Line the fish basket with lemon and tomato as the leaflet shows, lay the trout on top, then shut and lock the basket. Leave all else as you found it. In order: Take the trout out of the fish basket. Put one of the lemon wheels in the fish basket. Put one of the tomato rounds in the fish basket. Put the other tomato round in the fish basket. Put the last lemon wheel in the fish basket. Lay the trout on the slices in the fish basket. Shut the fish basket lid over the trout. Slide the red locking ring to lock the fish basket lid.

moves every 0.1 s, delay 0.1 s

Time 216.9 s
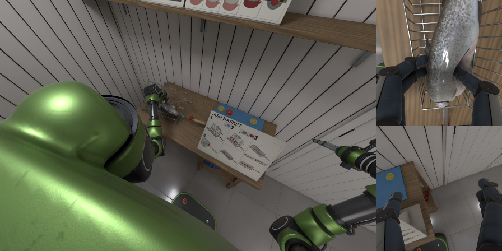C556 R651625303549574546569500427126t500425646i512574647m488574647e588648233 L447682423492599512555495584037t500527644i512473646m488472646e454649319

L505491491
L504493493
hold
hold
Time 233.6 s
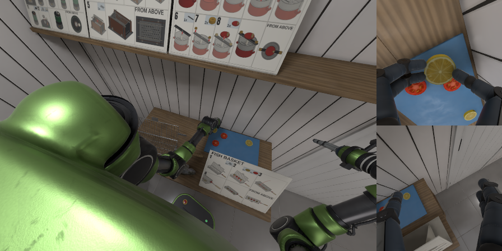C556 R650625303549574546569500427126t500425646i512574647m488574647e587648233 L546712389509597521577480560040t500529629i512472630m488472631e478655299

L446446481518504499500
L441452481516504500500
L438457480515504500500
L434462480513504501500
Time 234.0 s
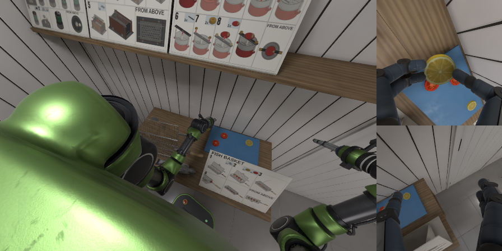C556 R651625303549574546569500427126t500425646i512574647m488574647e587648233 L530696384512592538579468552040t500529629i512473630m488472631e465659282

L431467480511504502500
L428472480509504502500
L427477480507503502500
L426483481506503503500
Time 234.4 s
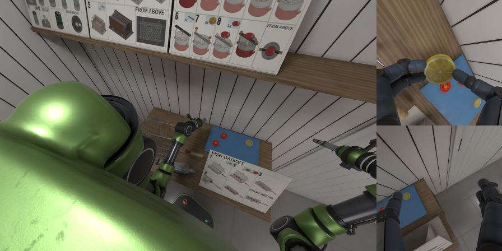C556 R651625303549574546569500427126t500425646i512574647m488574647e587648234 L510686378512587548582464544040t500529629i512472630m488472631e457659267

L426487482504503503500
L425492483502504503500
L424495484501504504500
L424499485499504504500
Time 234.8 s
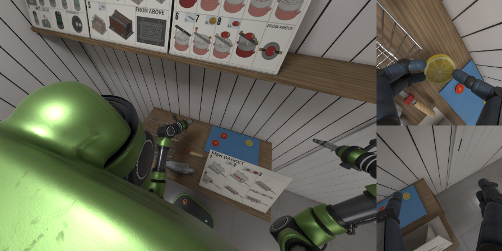C555 R651625303549574546569500427126t500425646i512574647m488574647e587648234 L487682373512585551584464540040t500529629i512473630m488472631e458657254

L423503486497503504500
L423507488496503504500
L423511490494503505500
L423515492492503505500
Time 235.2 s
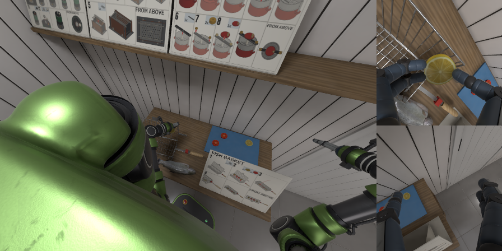C555 R651625303549574546569500427126t500425646i512574647m488574647e587648234 L464683369511586549587468537040t500529629i512472630m488472631e466657253

L424518493491504505500
L424521495489504505500
L425524497488504506500
L426527499486503506500
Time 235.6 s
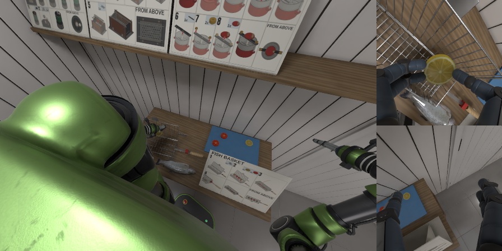C556 R651625303549574546569500427126t500425646i512574647m488574647e587648234 L442688367509591541590475536040t500529629i512472630m488472631e467659264

L427530501484503506500
L429533504483503506500
L432535506482504506500
L439534508482504505500
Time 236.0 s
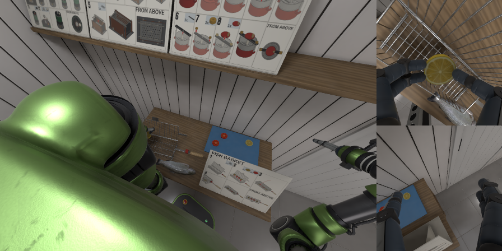C556 R651625303549574546569500427126t500425646i512574647m488574647e588648234 L420698367504596526592486535040t500529629i512472630m488472631e458660279

L449531508484503505500
L465521506488502504500
Lt500492496i500504499
hold
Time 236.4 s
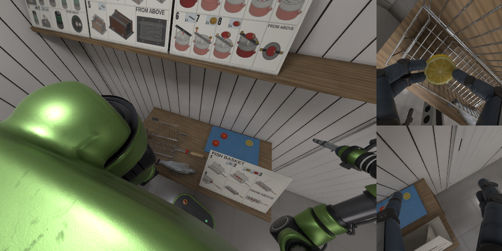C556 R651625303549574546569500427126t500425646i512574647m488574647e588648233 L405707369501599510594496534040t500529629i512472630m488472631e446657292

L498500498
hold
hold
L501514499
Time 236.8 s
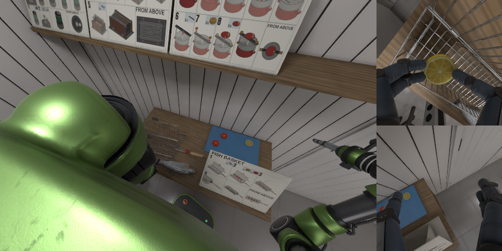C556 R651625303549574546569500427126t500425646i512574647m488574647e588648234 L404708369500600509594497533040t500529628i512472631m488472631e444656294

L502529500501500499500
L502544499
L502549499
L501545499
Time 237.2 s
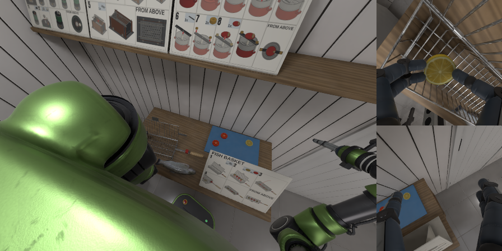C556 R651625303549574546569500427126t500425646i512574647m488574647e588648233 L404717369501600509594496533040t500529628i512472631m488472631e444656293

L501536499t500494498i500503500m500505499
L500522499t500498499i500501500m500502500
Lt500501500i500499500m500499500
Lt500502500i500498500m500498500
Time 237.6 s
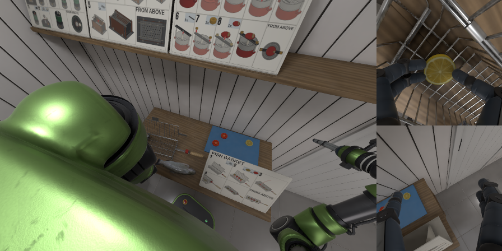C556 R651625303549574546569500427126t500425646i512574647m488574647e588648233 L405728369501600509594496533040t500529629i512472631m488471631e444656294

Lt500503501i500496500m500496500
L500500499t500504503i500495501m500495502
Lt500504503i500495502
hold
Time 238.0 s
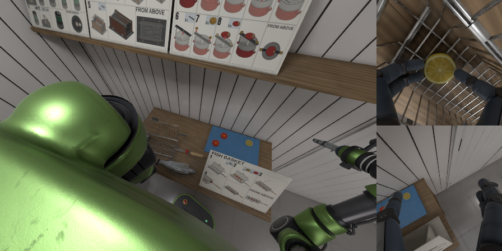C556 R651625303549574546569500427126t500425646i512574647m488574647e588648233 L405728369501600509594496533048t500533630i512468631m488467632e444656294

Li500498502m500499501
Lt500501501
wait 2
L500487498t500505506i500496506m500496506
L500473498t500505506
L501454498502500500500
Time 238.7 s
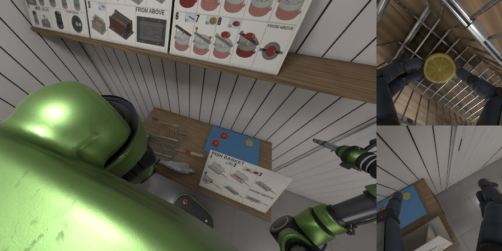C556 R651625303549574546569500427126t500425646i512574647m488574647e588648233 L405727369501600509594496533057t500537635i512463637m488463636e444656294

L505441498504500500500
L517436496511500499500
L530437495517501499500
L545443494520501498500
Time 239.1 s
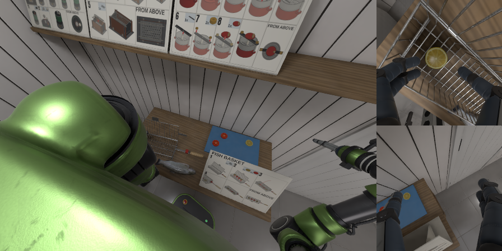C556 R651625303549574546569500427126t500425646i512574647m488574647e588648233 L407710369500599516594494533062t500540638i512461640m488461639e447657291

L556449494521501498500
L565457494519501498500
L570464494516501498500
L573472495513501498500
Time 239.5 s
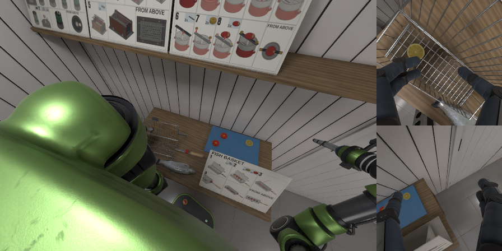C556 R651625303549574546569500427126t500425646i512574647m488574647e588648234 L423695368502593536594487531062t500540638i512461640m488461639e458660279

L575478495511501498500
L576483496509500498500
L577487496507501498500
L577492496505501498500
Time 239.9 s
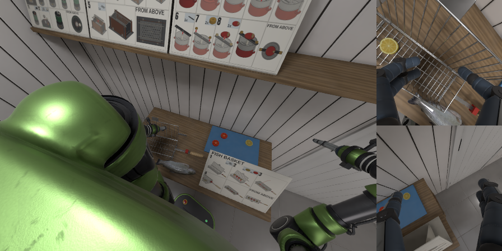C556 R651625303549574546569500427126t500425646i512574647m488574647e587648234 L446688368503589546594483528062t500540638i512461640m488461639e467659264

L577496496504501498500
L578500496502501498500
L578503496
L578506497499501498500
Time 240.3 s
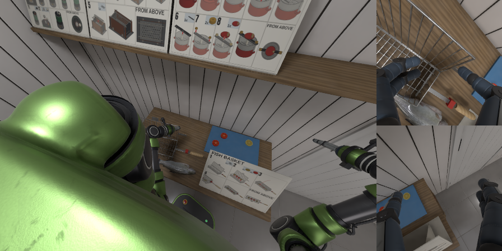C555 R651625303549574546569500427126t500425646i512574647m488574647e587648234 L470687367504587548594481527062t500540638i512461640m488461639e465657253

L577510498498501498500
L577513498496501498500
L577516498494501498500
L576519499493501499500
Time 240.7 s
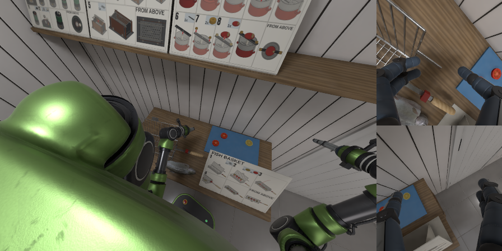C555 R651625303549574546569500427126t500425646i512574647m488574647e587648234 L493690367505589546594481527062t500540638i512461640m488461639e457657252

L576523499491501499500
L574526499490501499500
L573529500488501498500
L571533500486502498500
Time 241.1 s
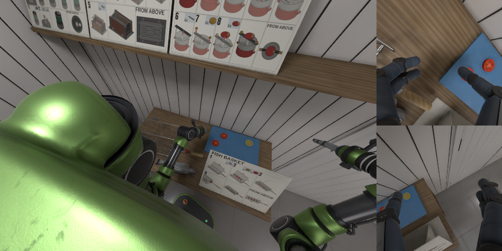C556 R651625303549574546569500427126t500425646i512574647m488574647e587648234 L516697367505593537594483529062t500540638i512461640m488461639e455659264

L569536501485502498500
L565541501483502499500
L561544501481501499500
L554544502481501499500
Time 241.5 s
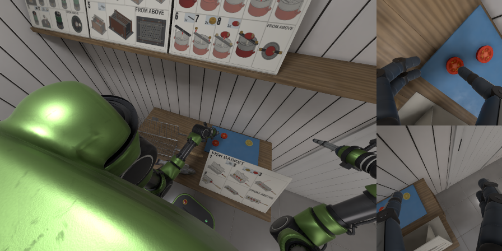C556 R651625303549574546569500427126t500425646i512574647m488574647e587648234 L537708367507597522595487530062t500540638i512461640m488461639e463660278

L544540502482501499500
L529528501487501499500
hold
L505506499
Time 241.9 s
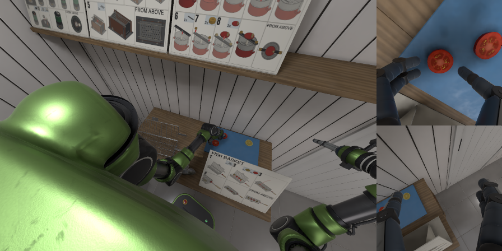C556 R650625303549574546569500427126t500425646i512574647m488574647e587648233 L550720367507600504595492531062t500540638i512461640m488461639e474657292

hold
L499500499
hold
hold
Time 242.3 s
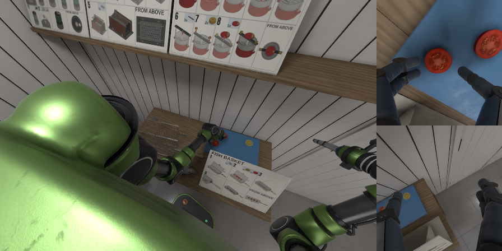C556 R651625303549574546569500427126t500425646i512574647m488574647e587648233 L552721367508600503595492531062t500540638i512461640m488461639e476657294

hold
L499500500
L499500501
hold
hold
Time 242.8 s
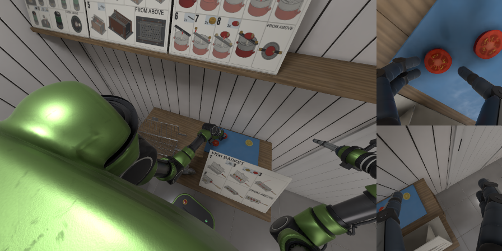C556 R651625303549574546569500427126t500425646i512574647m488574647e587648233 L551721367508600503595492531062t500540638i512461640m488461639e475657293

hold
L498506499
L498513499
L498518499
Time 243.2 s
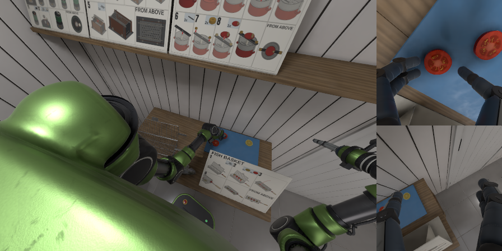C556 R651625303549574546569500427126t500425646i512574647m488574647e587648233 L551722367508600503595492531062t500540638i512461640m488461639e476657294

L498518500t500495494i500504494m500504494
L498515500t500487491i500512491m500512491
L499511500i500512492m500512492
L499508499t500489496i500511496m500511496
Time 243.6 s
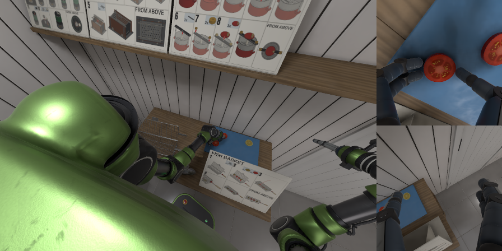C556 R651625303549574546569500427126t500425646i512574647m488574647e587648233 L551728367508600503595492531046t500532632i512469633m488469633e476656294

L499505499t500498498i500502498m500502498
L499504499t500495497i500502498m500503498
L499504499t500492496i500504498m500505498
hold
